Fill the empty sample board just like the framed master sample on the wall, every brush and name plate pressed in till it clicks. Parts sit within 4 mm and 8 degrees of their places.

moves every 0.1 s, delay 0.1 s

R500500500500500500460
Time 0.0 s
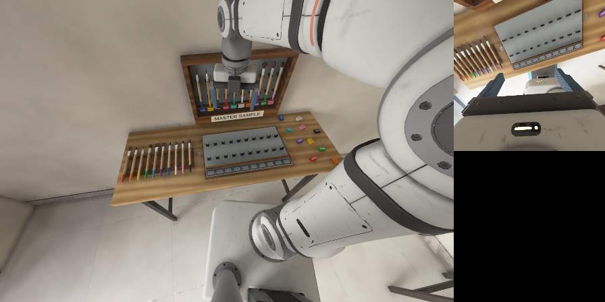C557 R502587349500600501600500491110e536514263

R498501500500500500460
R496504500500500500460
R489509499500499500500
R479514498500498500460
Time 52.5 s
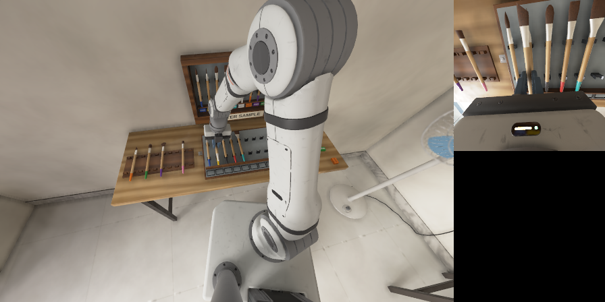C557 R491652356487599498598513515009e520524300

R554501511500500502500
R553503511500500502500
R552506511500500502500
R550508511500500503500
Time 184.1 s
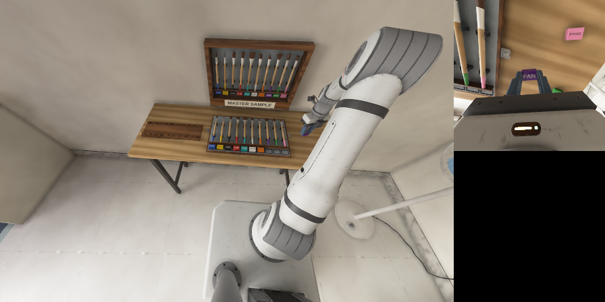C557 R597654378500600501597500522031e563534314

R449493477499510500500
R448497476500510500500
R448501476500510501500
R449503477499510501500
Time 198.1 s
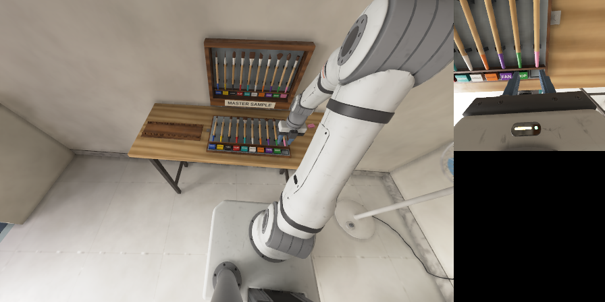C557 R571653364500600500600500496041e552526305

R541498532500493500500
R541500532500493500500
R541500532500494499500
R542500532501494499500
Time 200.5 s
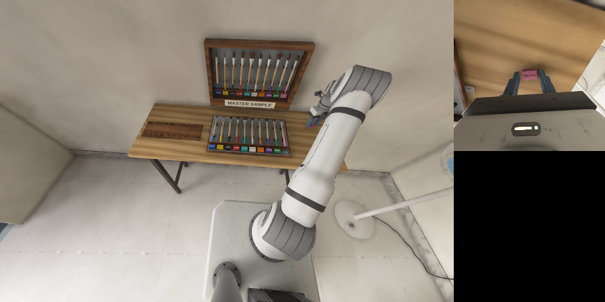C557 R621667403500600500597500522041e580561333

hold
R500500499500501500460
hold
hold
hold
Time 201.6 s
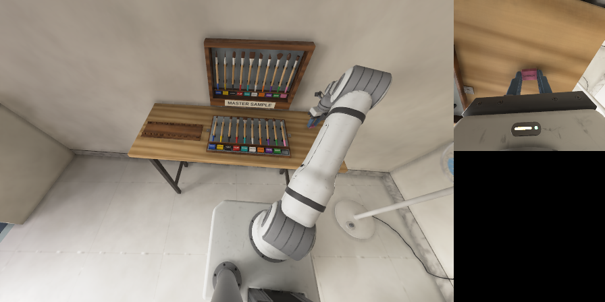C557 R621667403500600500598500522031e580561333

R499482499
R496477497
R489475489500502500500
R480475481500503500500
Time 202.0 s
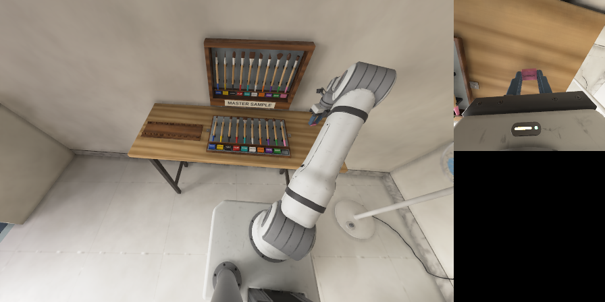C557 R619658401500600500598500521031e578555330

R471479472500505500500
R465485466500506500500
R461492462499507500500
R460497462499507500500
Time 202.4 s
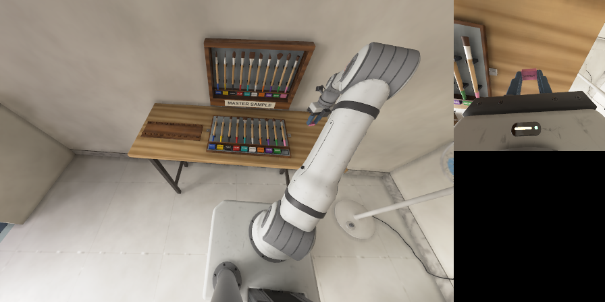C557 R608652390500600501599499514031e569540320

R460500462499507501500
R461501462500507501500
R461501461500507500500
R461503462499507500500
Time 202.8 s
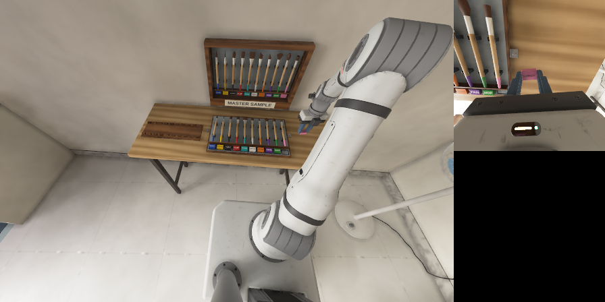C557 R591652374500600501600500504031e560530309

R461506463499507500500
R464508465499507501500
R471508472500505501500
R480508481500503501500
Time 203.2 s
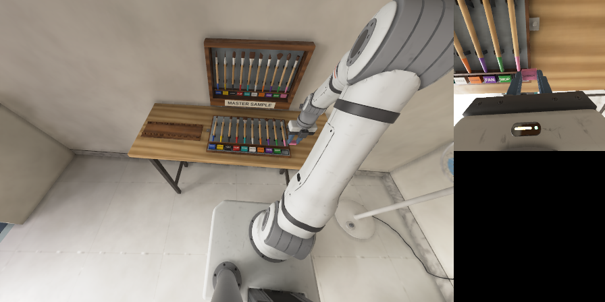C557 R576655359500600500600500494031e553525302

R490507490500502500500
R496505496
hold
hold
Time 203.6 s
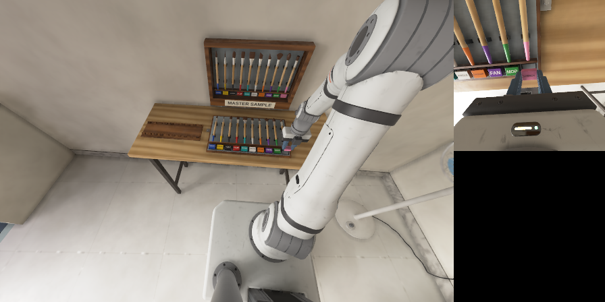C557 R572657355500600501600500491031e552525302

hold
R501505500
R501511500
R501513500
R500511500
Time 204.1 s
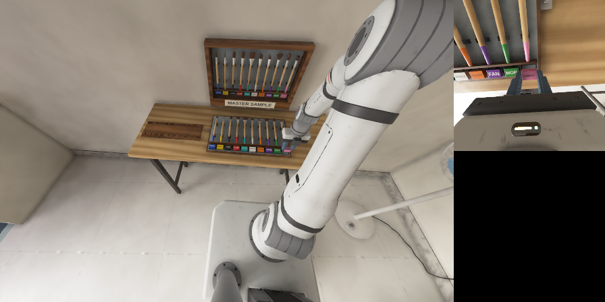C557 R572661355500600500600500491031e553526305

R500508500
R500506500
R500504500
R499503500
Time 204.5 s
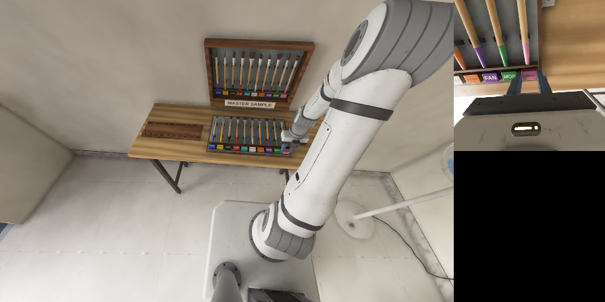C557 R572664356500600500600500491031e554527307

hold
hold
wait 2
R500500500500500500510
R500500500500500500503
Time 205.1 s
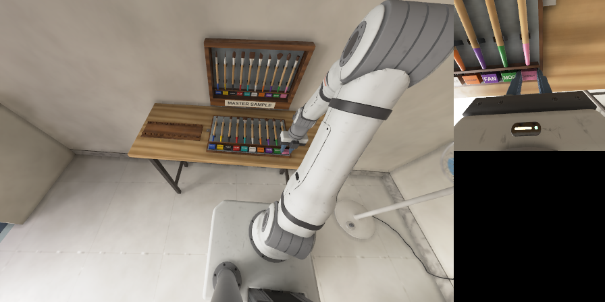C557 R572664356500600501600500491031e554527307

hold
hold
hold
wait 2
R500496500
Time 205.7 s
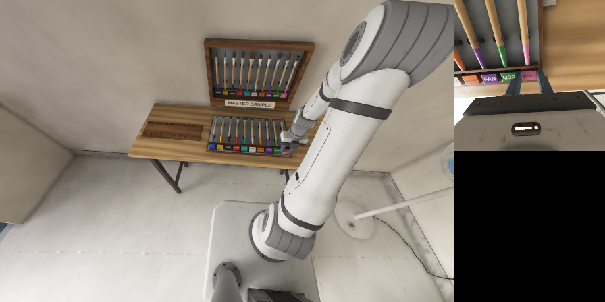C557 R572664356500600501600500491034e554528307

R500492500
R500490500
R500491501
R500494501
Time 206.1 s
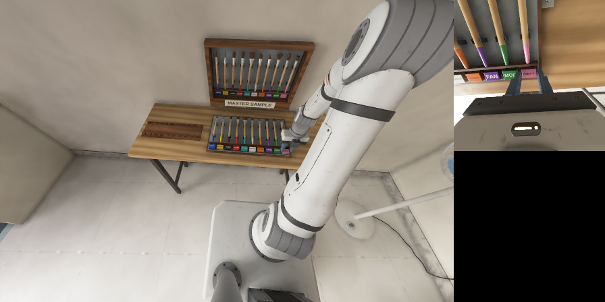C557 R572660356500600501600500491034e553526305

R499498501499500500500
hold
R500500500500500500466
hold
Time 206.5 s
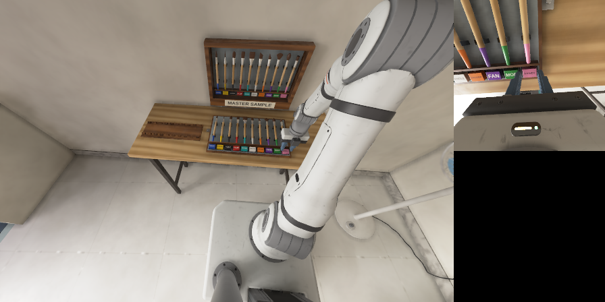C557 R571660356500600500600500491034e553526305

hold
hold
hold
hold
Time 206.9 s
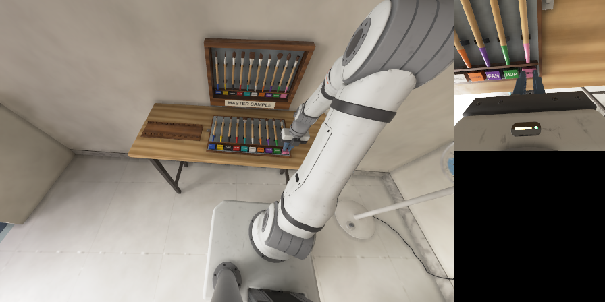C557 R572660356500600500600500491004e553526304

hold
hold
R500501500
R500504500
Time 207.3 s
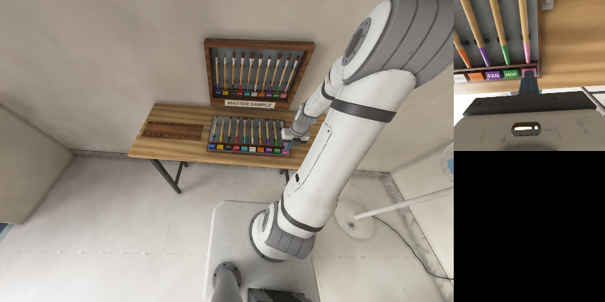C557 R572660356500600500600500491000e553526305

R500508500
R500510500
R500510499
hold
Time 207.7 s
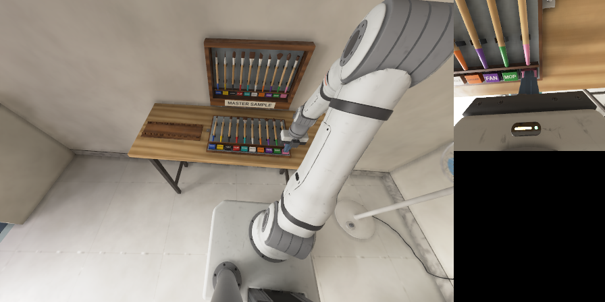C557 R572663356500600501600500491000e554527307

R500506500
hold
hold
R500501500
R499497500
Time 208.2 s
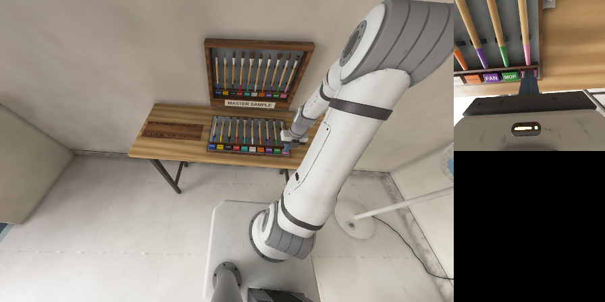C557 R571663356500600500600500491000e554527307

R491493500
R483492501
R477496502
R477501502
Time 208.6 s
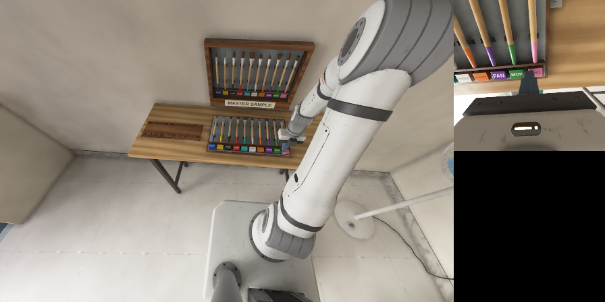C557 R564661357500600500600500491000e550526305

R484504501
R492505501
R498507500
R500509500
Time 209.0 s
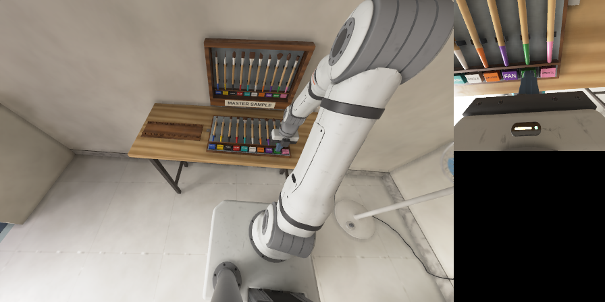C557 R561663357500600500600500491000e548526307

R500507499
hold
hold
R500501500
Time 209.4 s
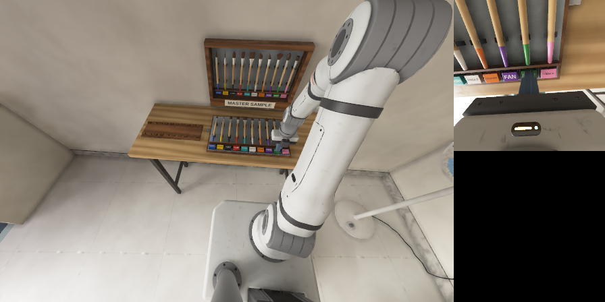C557 R561663357500600501600500491000e549526307

R499497500
R491493500
R483492501
R477496502
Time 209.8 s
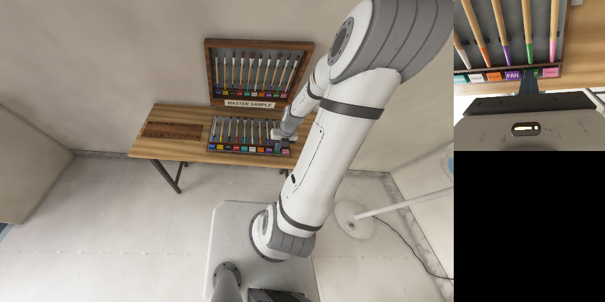C557 R556661357500600500600500491000e546525305

R477501502
R483504501
R492505501
R498507501
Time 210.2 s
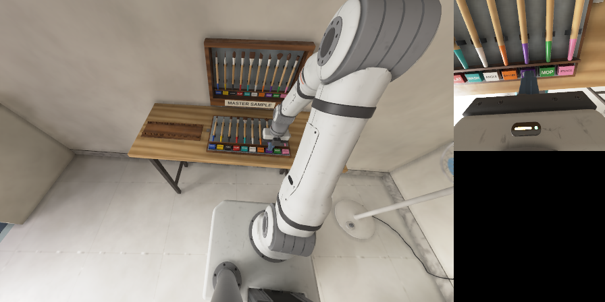C557 R551662358500600500600500491000e543526307

R500509500
hold
hold
R500501500
